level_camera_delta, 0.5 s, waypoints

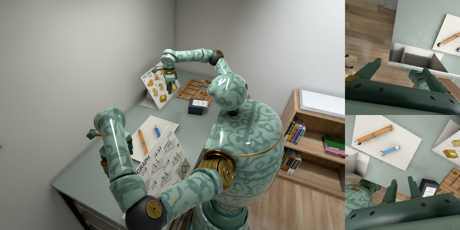R -16 620 1008, 0 100 0, -23 0 97, 30. L -190 593 445, 0 100 0, 43 0 90, 110. Base. Camera 937, 0 63 78, 100 -1 0

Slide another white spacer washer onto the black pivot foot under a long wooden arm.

R501500501500500500500 L501500501500500500500 B500398502
